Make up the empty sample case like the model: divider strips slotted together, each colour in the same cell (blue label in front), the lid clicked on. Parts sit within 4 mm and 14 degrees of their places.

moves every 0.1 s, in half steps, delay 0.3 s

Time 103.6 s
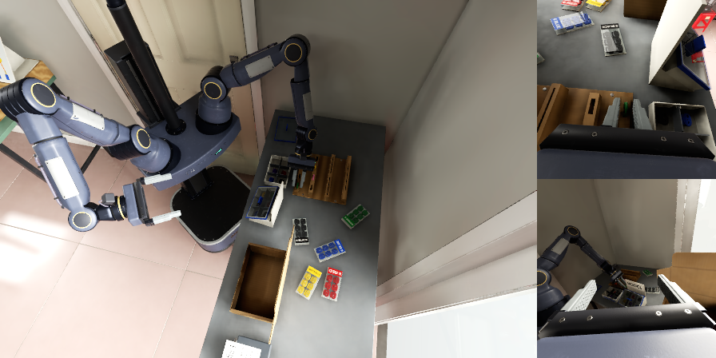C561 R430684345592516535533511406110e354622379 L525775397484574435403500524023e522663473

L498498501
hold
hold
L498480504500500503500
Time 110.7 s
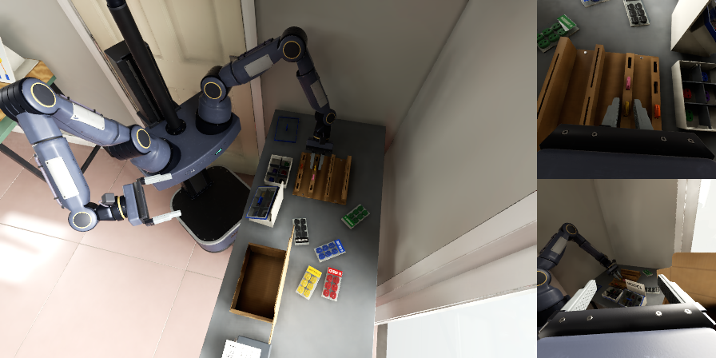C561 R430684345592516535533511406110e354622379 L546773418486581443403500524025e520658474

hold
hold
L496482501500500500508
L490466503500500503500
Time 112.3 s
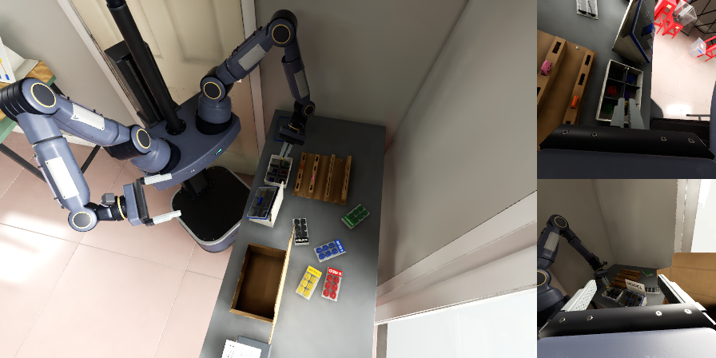C561 R430684345592516535533511406110e354622379 L508763428460575447409462516006e511646478

hold
hold
hold
hold
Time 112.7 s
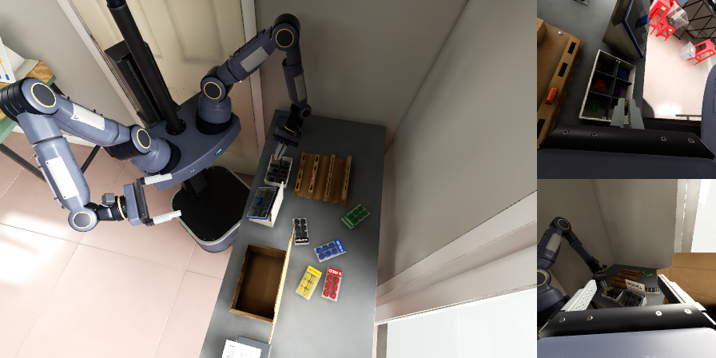C561 R430684345592516535533511406110e354622379 L503766429455573448411456515006e513649477

hold
L497514502500498500500
L494530505
L494534505
L492532503
L492526503
L494516502500500500510
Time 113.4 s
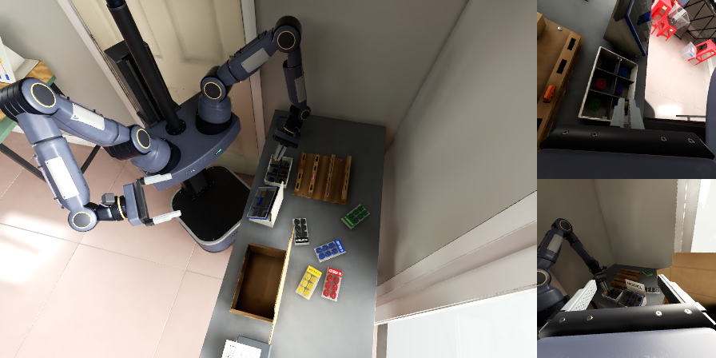C561 R430684345592516535533511406110e354622379 L503770429455573448411456515006e515652477

L497508502502500499504
hold
hold
hold
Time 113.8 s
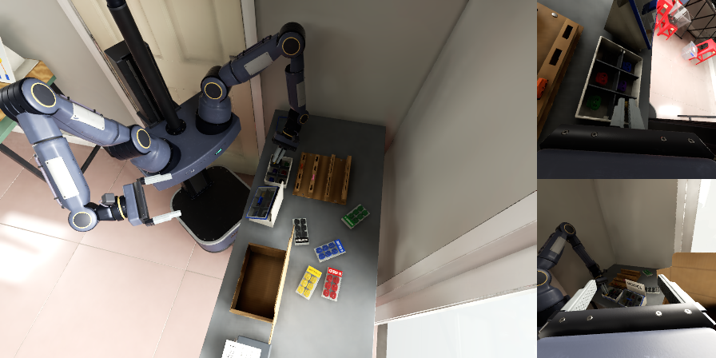C561 R430684345592516535533511406110e354622379 L501776430455573448411456515006e519657477

hold
hold
hold
L500494500
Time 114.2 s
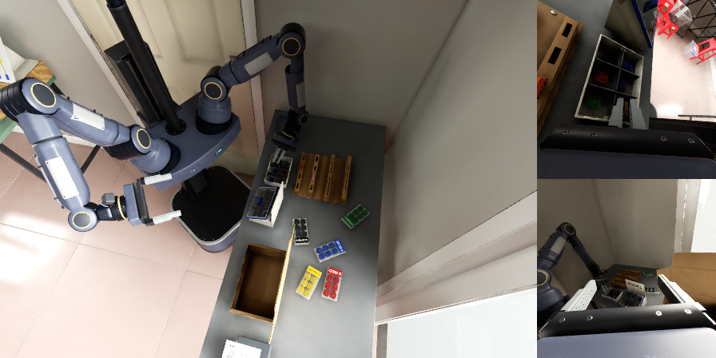C561 R430684345592516535533511406110e354622379 L501776430456573448411456514010e519657477

L502490499
L503490500
L503490500
L504488499
L507482500500500500514
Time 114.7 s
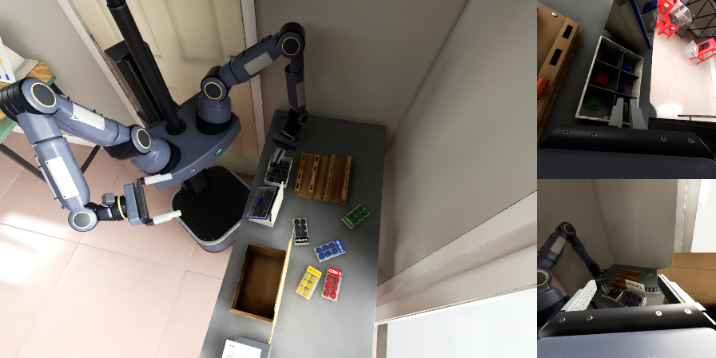C561 R430684345592516535533511406110e354622379 L502775430456573448411456514010e518656477

L509468498
L509458498498500501540
L506456498
L503464500
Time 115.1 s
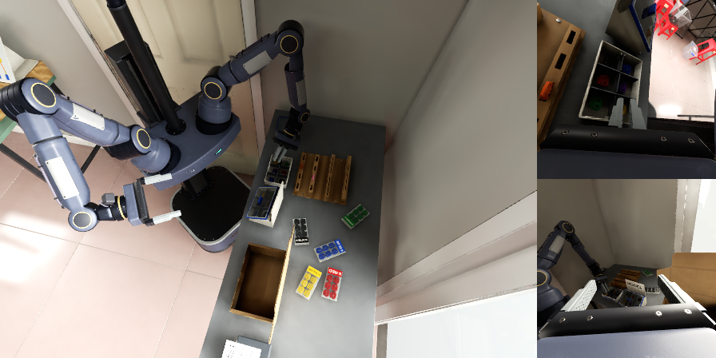C561 R430684345592516535533511406110e354622379 L503772429456573448411456514010e517654477

L498478501
hold
hold
hold
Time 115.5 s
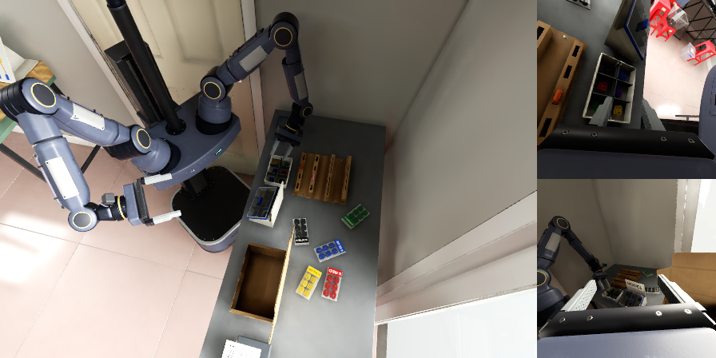C561 R430684345592516535533511406110e354622379 L505764429455573448411456515050e512647477

hold
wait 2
L494498492500502487490
L490500480501506474460
L487508473501506469500
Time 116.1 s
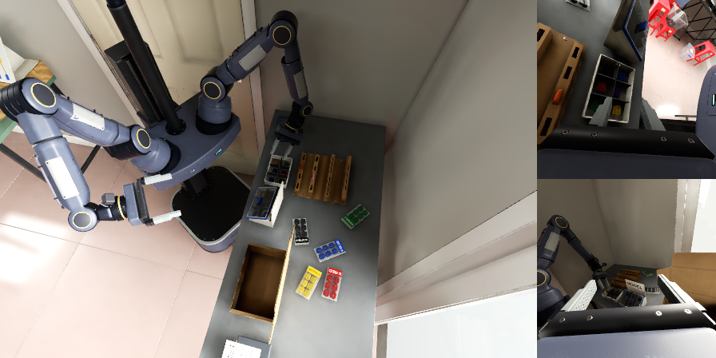C561 R430684345592516535533511406110e354622379 L505763429455573448412456515050e511646477

L487518473502506466460
L488522474500508464471
L490524477502508466500
L491524482501506469500
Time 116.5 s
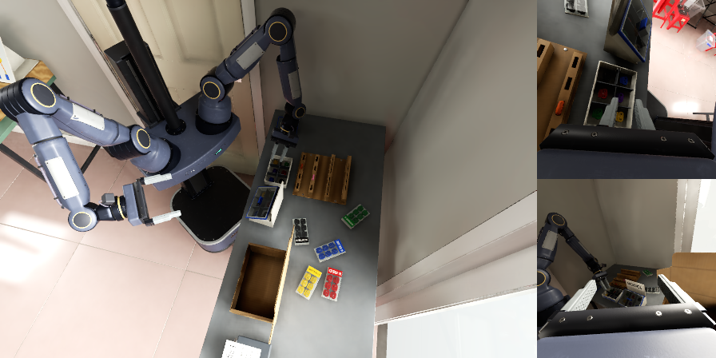C561 R430684345592516535533511406110e354622379 L503764424468580450405473518022e509644477

L492520486501506474500
L496510495499502486500
L500502500499500496500
hold
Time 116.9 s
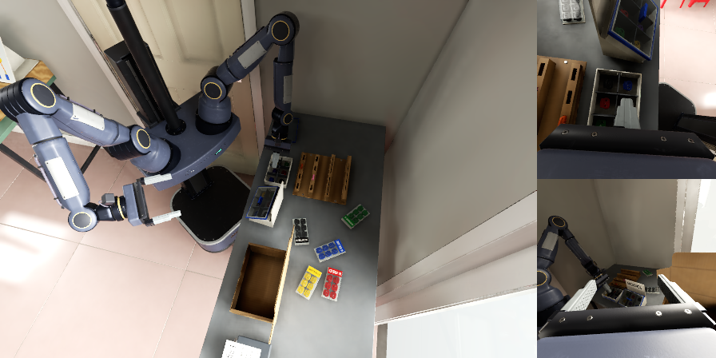C561 R430684345592516535533512406110e354622379 L500770419485586452403497523000e512647480

hold
L500510500
L498522501
L498528501
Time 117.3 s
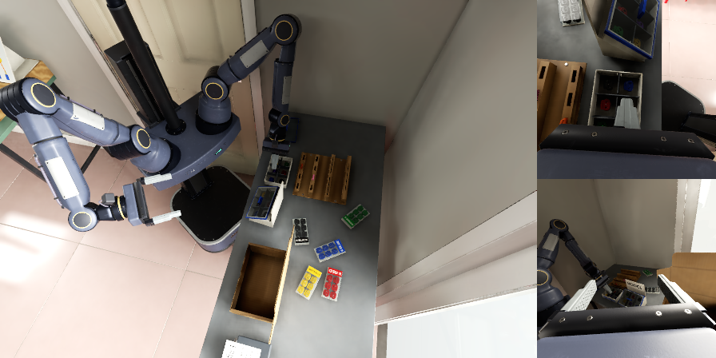C561 R430684345592516535533511406110e354622379 L500771419488587452403501524000e514651484

L498524501
L498516501
L498508501
L498504501
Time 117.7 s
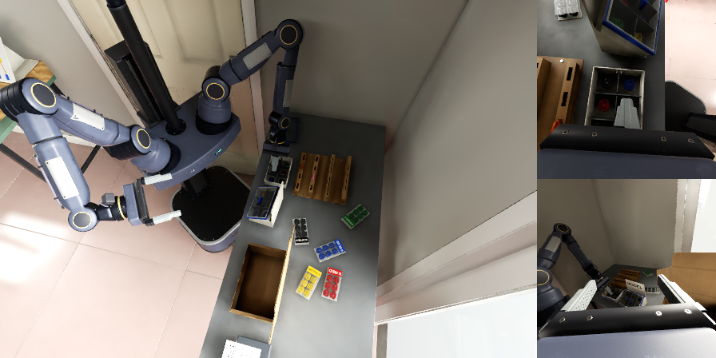C561 R430684345592516535533512406110e354622379 L500776419488587452403500524000e518657486

L498504501
hold
hold
hold
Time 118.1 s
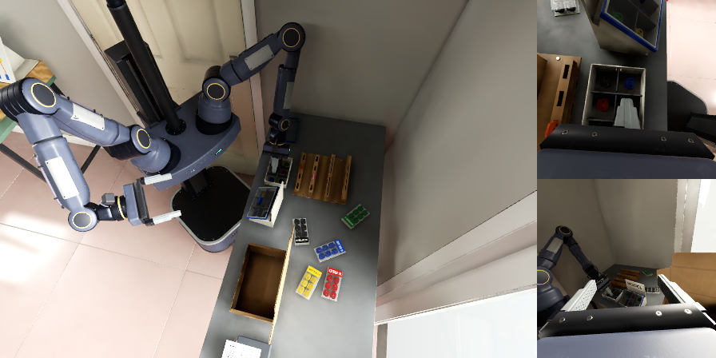C561 R430684345592516535533511406110e354622379 L500778419488587452403500524000e520661487

hold
L497502502
L495502504
hold
L495502504
hold
